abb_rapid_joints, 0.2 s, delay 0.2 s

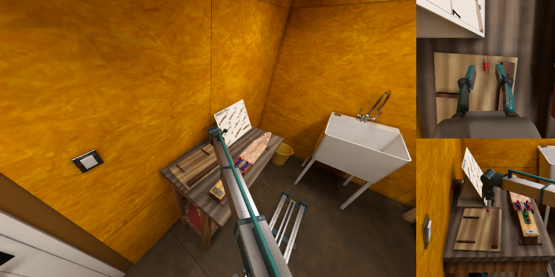R joints -51 90 201 201 -20 -74 53, 689 670 69, 42 0 -91, 1 -100 0, 41. Torso joints 646. Base. Camera 20 226 788, 60 51 -62, 65 -76 0
MoveAbsJ [-51.0,90.0,200.6,200.6,-19.8,-74.4,53.3], vmax, fine, tool0;
g_MoveTo 40.8;
Set_torso [646.1];
Set_base [0.0,0.0,0.0];

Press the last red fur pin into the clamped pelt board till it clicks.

MoveAbsJ [-51.0,87.7,200.8,200.8,-20.0,-72.3,54.1], vmax, fine, tool0;
g_MoveTo 24.3;
